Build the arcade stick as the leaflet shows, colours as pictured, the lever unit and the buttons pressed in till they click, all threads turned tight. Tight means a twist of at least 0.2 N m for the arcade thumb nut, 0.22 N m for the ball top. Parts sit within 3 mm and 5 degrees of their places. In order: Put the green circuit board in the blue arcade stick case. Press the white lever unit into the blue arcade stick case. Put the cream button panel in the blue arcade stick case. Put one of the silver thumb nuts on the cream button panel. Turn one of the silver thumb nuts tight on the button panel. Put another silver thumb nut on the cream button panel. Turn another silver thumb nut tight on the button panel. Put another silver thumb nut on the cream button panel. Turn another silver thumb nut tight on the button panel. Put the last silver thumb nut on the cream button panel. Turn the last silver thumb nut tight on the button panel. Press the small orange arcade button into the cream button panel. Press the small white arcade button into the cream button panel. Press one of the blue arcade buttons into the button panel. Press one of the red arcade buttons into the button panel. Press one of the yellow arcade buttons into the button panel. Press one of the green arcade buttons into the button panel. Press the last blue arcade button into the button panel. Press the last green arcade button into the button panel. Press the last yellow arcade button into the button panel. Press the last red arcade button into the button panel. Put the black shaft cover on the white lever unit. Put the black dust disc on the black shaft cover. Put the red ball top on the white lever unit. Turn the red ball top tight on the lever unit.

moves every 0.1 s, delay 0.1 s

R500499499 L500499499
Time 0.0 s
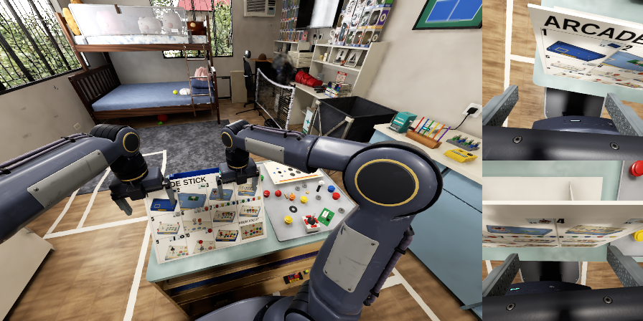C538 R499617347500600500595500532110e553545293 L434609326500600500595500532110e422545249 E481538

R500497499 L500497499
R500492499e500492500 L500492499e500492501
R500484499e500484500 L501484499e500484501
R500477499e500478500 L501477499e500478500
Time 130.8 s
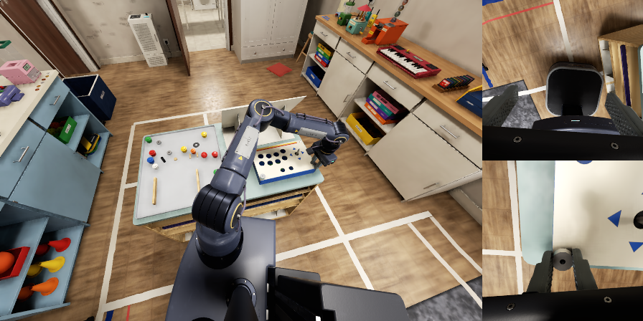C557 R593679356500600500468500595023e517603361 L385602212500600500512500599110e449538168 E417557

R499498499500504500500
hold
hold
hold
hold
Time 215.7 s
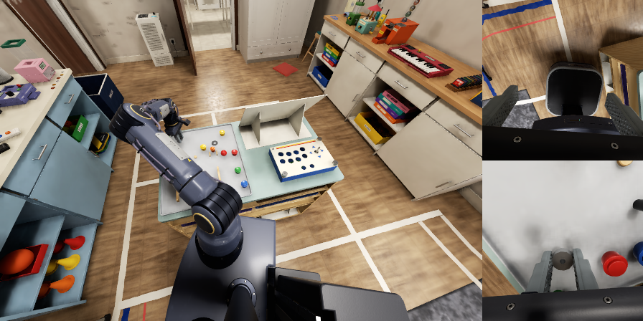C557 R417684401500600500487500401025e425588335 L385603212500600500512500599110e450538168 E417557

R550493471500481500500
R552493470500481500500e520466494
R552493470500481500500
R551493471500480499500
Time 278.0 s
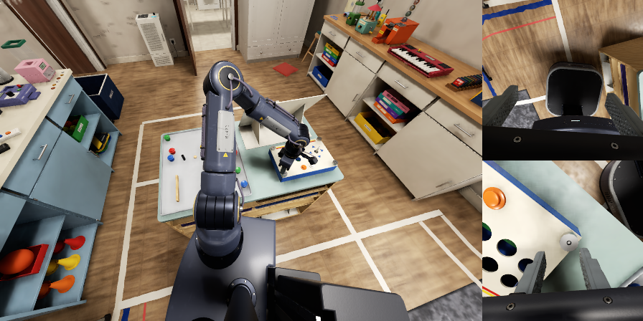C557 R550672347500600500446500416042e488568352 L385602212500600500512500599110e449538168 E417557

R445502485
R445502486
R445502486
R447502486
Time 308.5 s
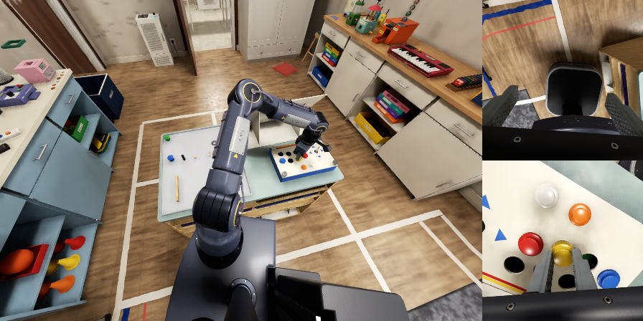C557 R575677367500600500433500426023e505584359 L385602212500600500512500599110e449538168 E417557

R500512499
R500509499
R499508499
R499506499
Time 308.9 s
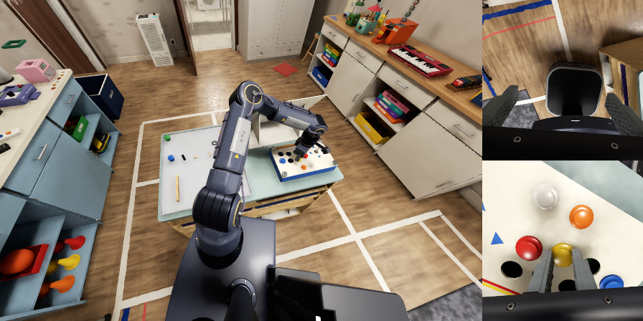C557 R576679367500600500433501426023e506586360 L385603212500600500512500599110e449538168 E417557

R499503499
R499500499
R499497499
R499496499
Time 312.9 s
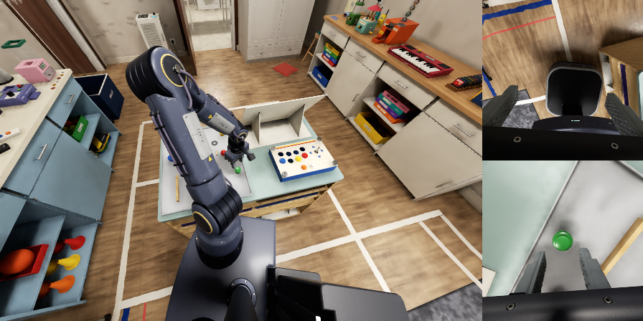C557 R497674355500600500433500426042e460552330 L385603212500600500512500599110e449538168 E417557

hold
hold
R501505499
R501511499
R502519499
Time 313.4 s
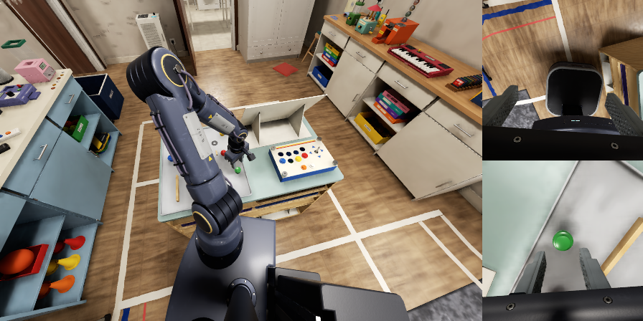C557 R497675355500600500433500426042e460552331 L385603212500600500512500599110e449538168 E417557

R501524499
R501521500
R501515500500500500460
R501508499500500500460
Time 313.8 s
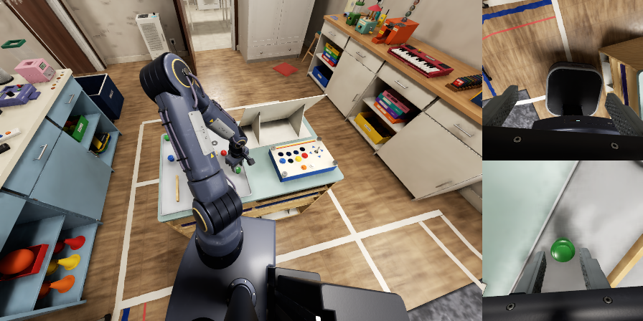C557 R497684355500600500433500426042e461558339 L385603212500600500512500599110e449538168 E417557

R501503499500500500460
hold
hold
R500499499500500501468
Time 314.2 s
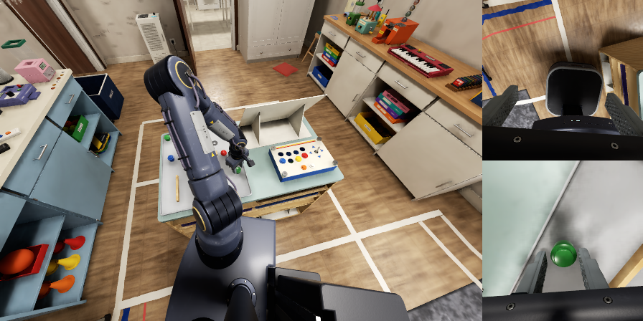C557 R498686355500600500433500426032e461560341 L385603212500600500512500599110e449538168 E417557

hold
hold
hold
R501493499
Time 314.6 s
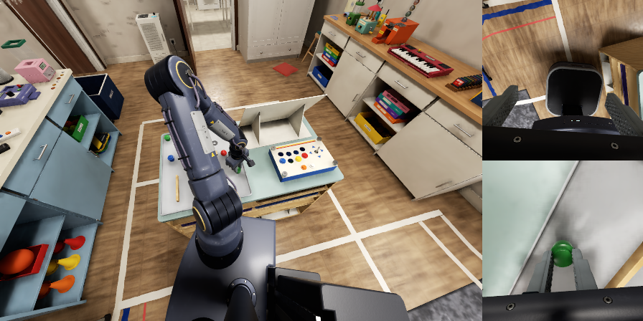C557 R497686355500600500433499426023e461560341 L385603212500600500512500599110e449538168 E417557

R503485500
R510474501
R519469502
R533473503
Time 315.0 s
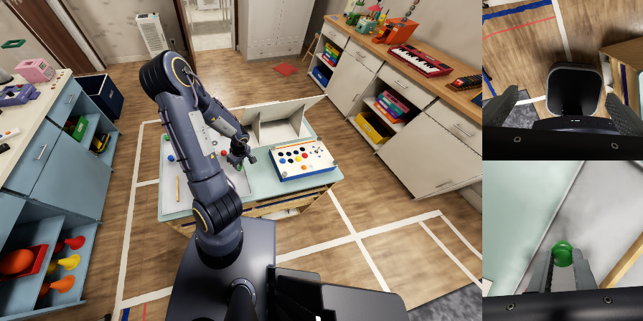C557 R500679356500600500433500426023e462556337 L385603212500600500512500599110e449538168 E417557

R546481504
R555486506500500499500
R556488507
R557489507
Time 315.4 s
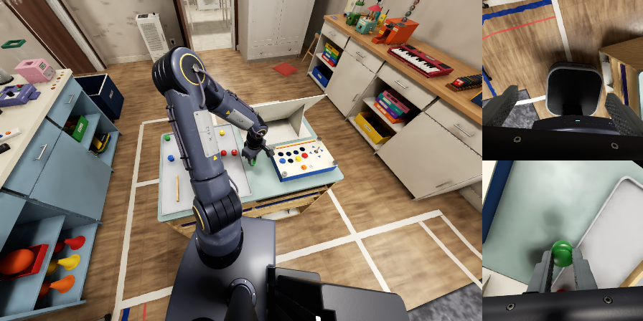C557 R518671358500600500433500426023e468554337 L385603212500600500512500599110e449538168 E417557

R557489507
R557489507
R556489506e528521522
R555489506e530522520
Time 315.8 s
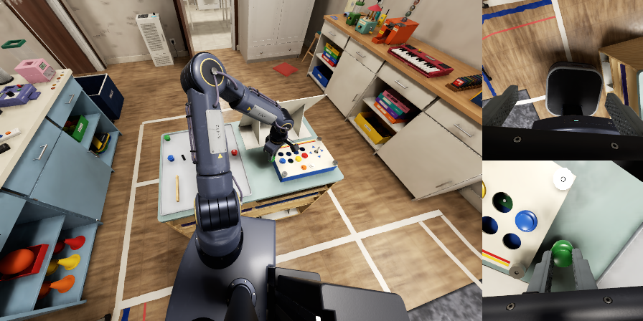C557 R542667361500600499433500426023e479561346 L385603212500600500512500599110e449538168 E417557

R553490506e532522517
R545496505e530521513
R534504503e524519510
R520510502e516515508
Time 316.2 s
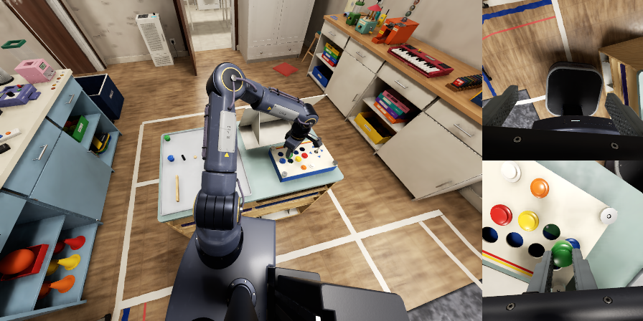C557 R562664363500600499433499426023e491570354 L385603212500600500512500599110e449538168 E417557

R509512501e509511506
R502509500
hold
hold
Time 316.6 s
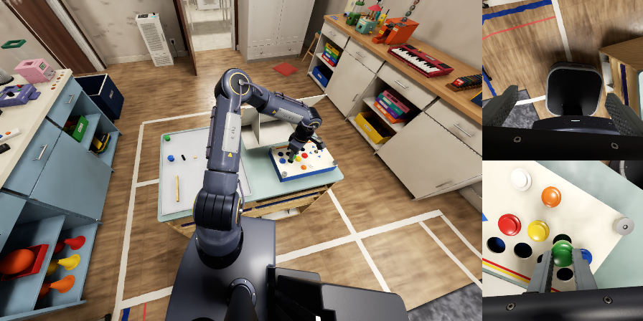C557 R565669364500600500433500426023e496575356 L385603212500600500512500599110e449538168 E417557

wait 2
R500505499
R500510500
R501515500
R500516500
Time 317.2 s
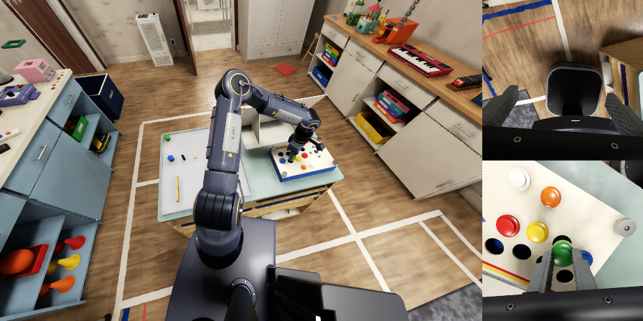C557 R565671364500600500433500426023e496576357 L385603212500600500512500599110e449538168 E417557

R500516499501500500500
R500515498
R500514499
R501512499
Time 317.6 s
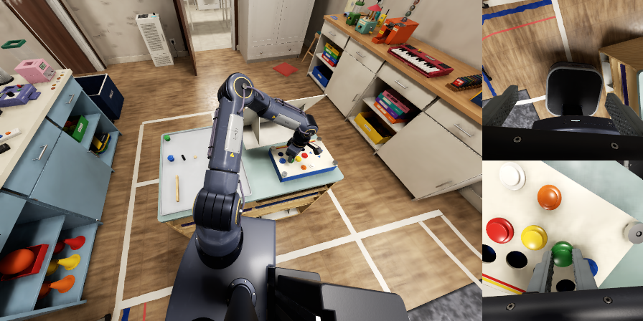C557 R565678364500600500433500426023e498580359 L385603212500600500512500599110e449538168 E417557

R500508499
hold
R500505499
R500502499
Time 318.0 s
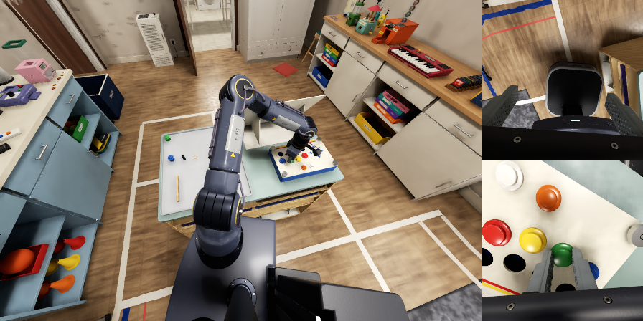C557 R566679365500600501433500426023e499581359 L385603212500600500512500599110e449538168 E417557

R500499499
R500496499
hold
hold
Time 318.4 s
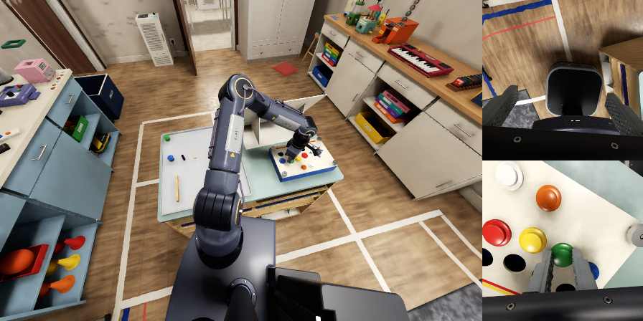C557 R565679364500600500433500426023e498580358 L385602212500600500512500599110e449538168 E417557

hold
R500497499500501500510
R500498499500501500509
R500499499500500500500
hold
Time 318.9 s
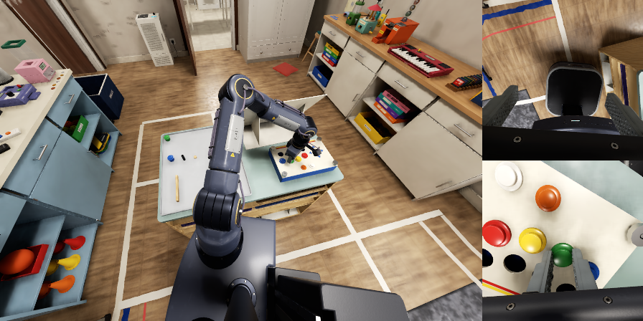C557 R565679364500600500432500426023e498581359 L385603212500600500512500599110e449538168 E417557

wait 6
R500499499
hold
hold
R500492499
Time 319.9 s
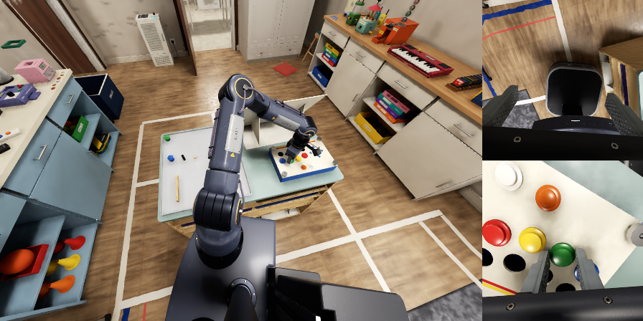C557 R565679364500600500433500426032e498581359 L385603212500600500512500599110e449538168 E417557

R498485499500500500510
R492480499
R482481500
R467488502500499500500
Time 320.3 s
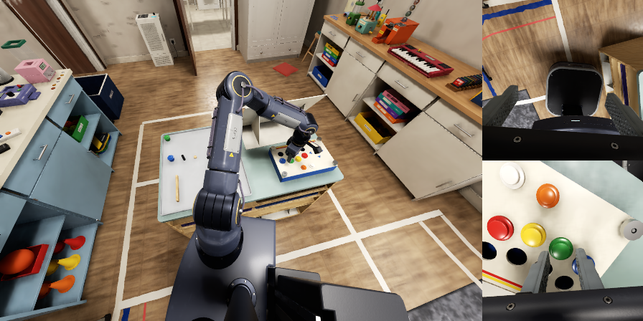C557 R564674364500600500433500426032e496577357 L385603212500600500512500599110e449538168 E417557

R455496502e466481490
R446500502500498500500e462481488
R444500502
R443500503500498500500
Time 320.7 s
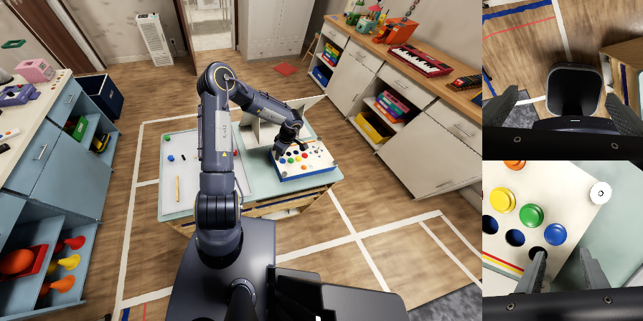C557 R547671365500600500434501425042e483569353 L385603212500600500512500599110e449538168 E417557

R444501503
R443501503500498501500
R443501503
R444501503500499500500
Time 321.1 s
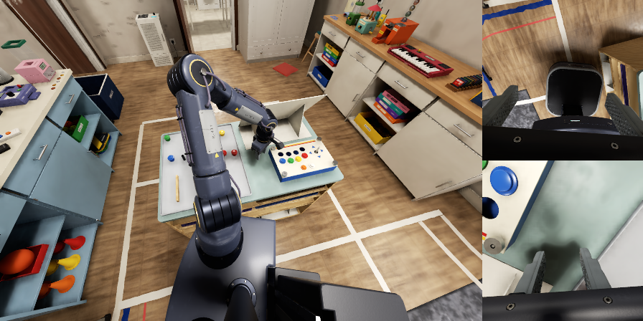C557 R523672367500600501436501423042e470560344 L385603212500600500512500599110e449538168 E417557

R443501503499498500500
R444500503
R444501503500498501500e470497480
R442501503
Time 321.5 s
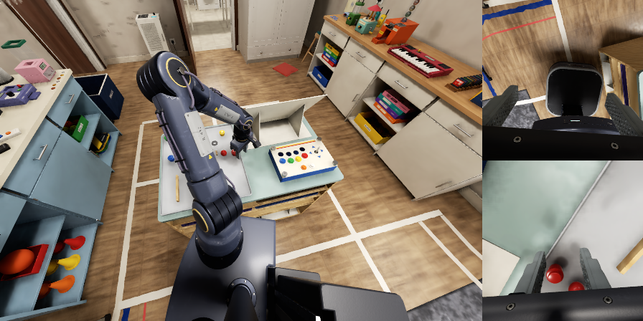C557 R500673369501600500437500422042e459556335 L385603212500600500512500599110e449538168 E417557

R444501503
R443500503500498500500
R443501503
R445501503500498501500
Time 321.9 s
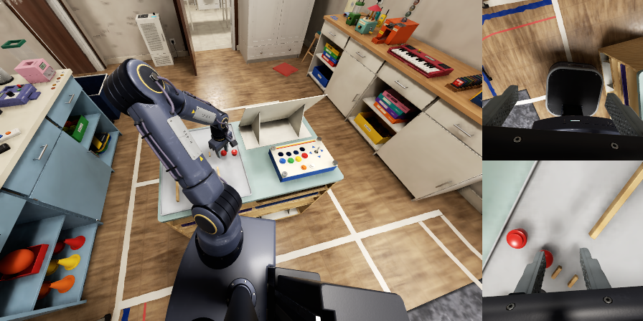C557 R476673370501600500439500421042e446557326 L385603212500600500512500599110e449538168 E417557

R444501503
R443500503500498501500
R442500503
R443501503500498500500
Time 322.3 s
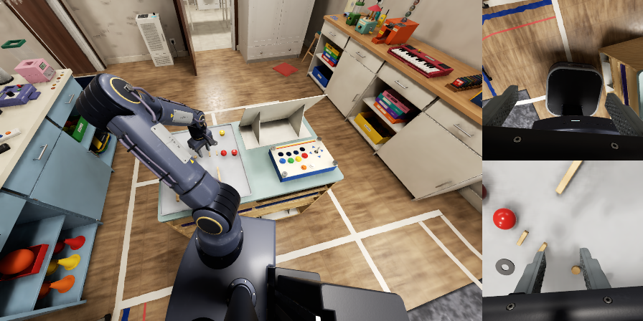C557 R452674372500600500441500419042e435560319 L385603212500600500512500599110e450538168 E417557

R445501503
R444500503500498501500
R444500503e478519487
R447501503e480521489
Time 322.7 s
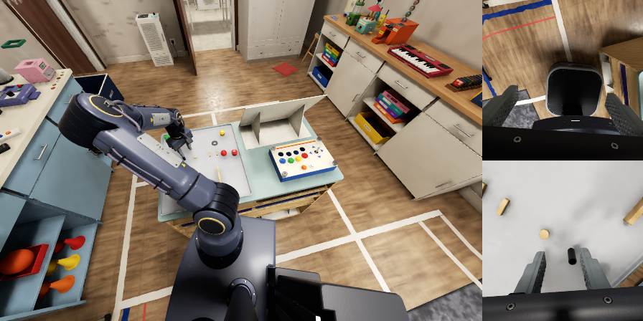C557 R429674373500600500443500418042e425566312 L385603212500600500512500599110e450538168 E417557

R452501503501499500500
R464500502
R477499501
R491499500500499501500
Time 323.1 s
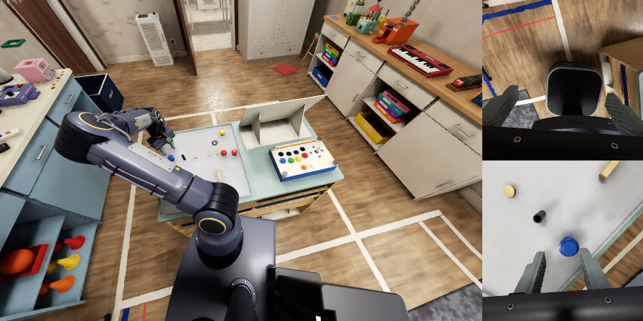C557 R409674375501600500444501417042e418574309 L385603212500600500512500599110e450538168 E417557

hold
hold
hold
hold
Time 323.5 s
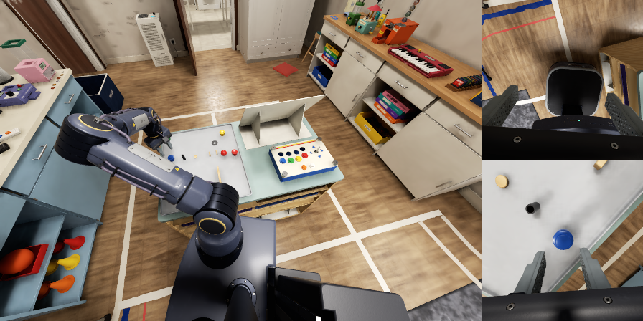C557 R406674375500600500445500417042e418574309 L385602212500600500512500599110e450538168 E417557

hold
R501499500
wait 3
R501504499
R502511498
R502519498
R502523498
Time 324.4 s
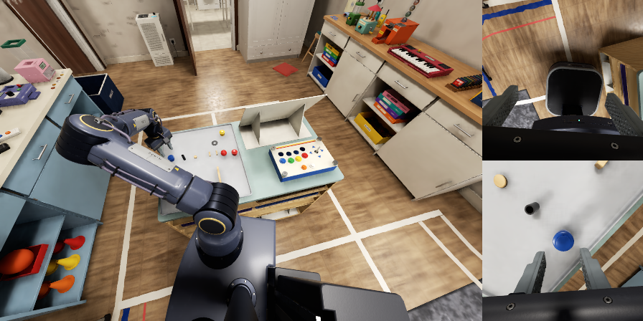C557 R406677375500600500445500417042e417576309 L385602212500600500512500599110e450538168 E417557

R502521499
R501516499500500500460
R501508500500500500460
R500502499500500500460
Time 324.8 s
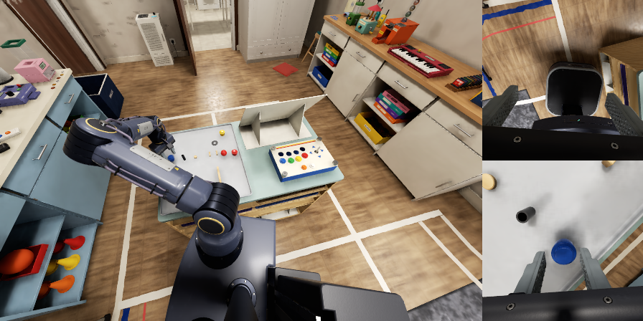C557 R407685374500600500445500417042e415580312 L385602212500600500512500599110e450538168 E417557

hold
R501499499500500500473
hold
hold
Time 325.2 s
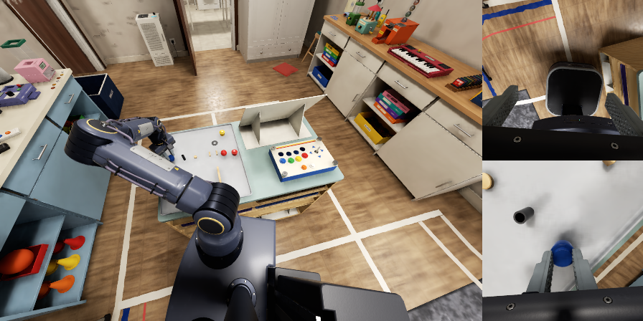C557 R407686374500600500445500417023e415581312 L385602212500600500512500599110e450538168 E417557

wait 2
R501492499
R502484498
R509474495
R518469491
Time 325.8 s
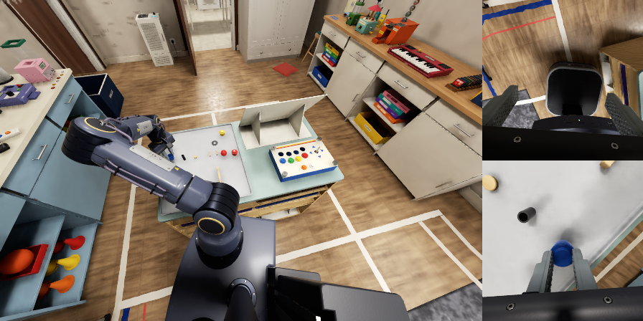C557 R407682374500600500445500417023e416579311 L385602212500600500512500599110e450538168 E417557

R532473484
R543482478e516470487
R550489476e518473490
R553491477
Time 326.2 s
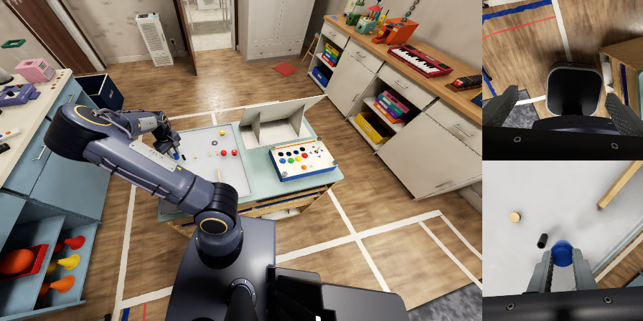C557 R421673367500600500445500417023e422567306 L385603212500600500512500599110e450538168 E417557

R554493480
R555493483
R557494486
R557495490
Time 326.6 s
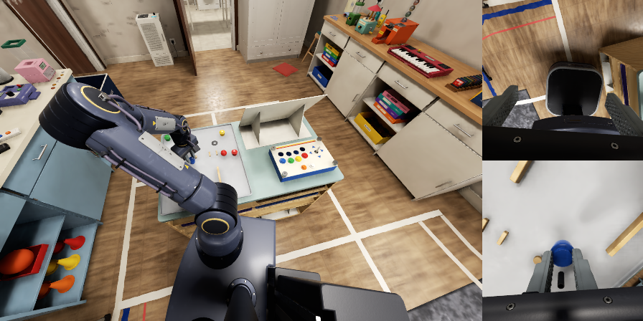C557 R444670359500600500445500417023e433556306 L385603212500600500512500599110e450538168 E417557

R558496495
R559497498
R559497502
R559498505
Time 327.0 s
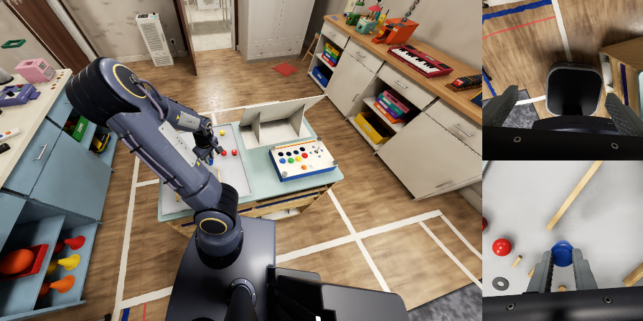C557 R467669357500600500445500417023e446549312 L385603212500600500512500599110e449538168 E417557

R559499508
R557499510
R558499511
R557499511
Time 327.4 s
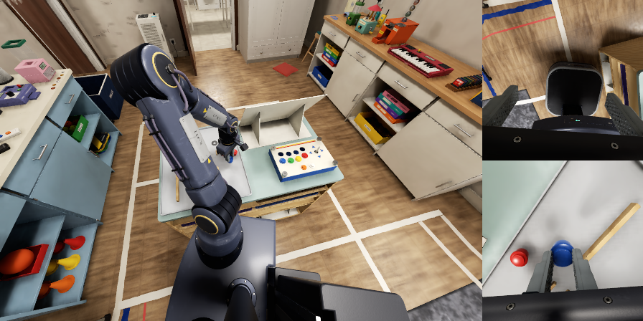C557 R491668361500600500445500417023e459548323 L385603212500600500512500599110e449538168 E417557

R558499511
R559499511
R558499511
R558499511
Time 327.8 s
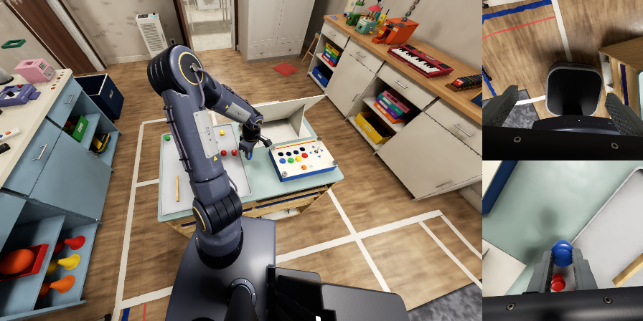C557 R514669366500600499445499417023e468552335 L385603212500600500512500599110e449538168 E417557

R559499510
R558499510
R558499510
R556499510
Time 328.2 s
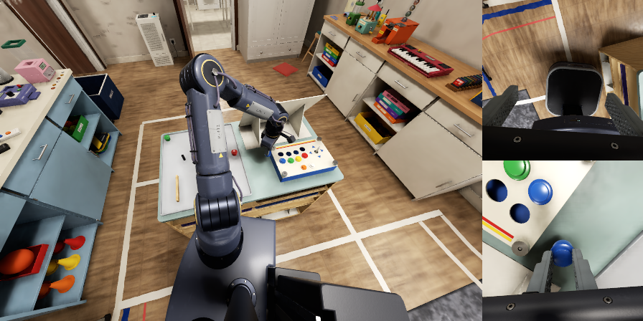C557 R538668370500600499445499417023e478562347 L385603212500600500512500599110e449538168 E417557

R557499510e533529522
R556499510e535530518
R555500510
R549500509
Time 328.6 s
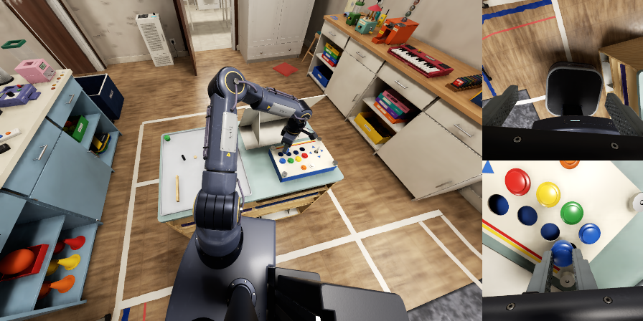C557 R561668375500600499445499417023e492574356 L385603212500600500512500599110e449538168 E417557

R537499506
R524499503
R511499501
hold
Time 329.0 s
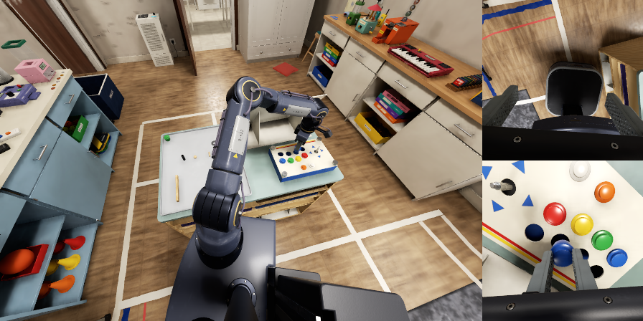C557 R575669377500600500445500417023e504582358 L385602212500600500512500599110e449538168 E417557

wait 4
R499499499
hold
hold
hold
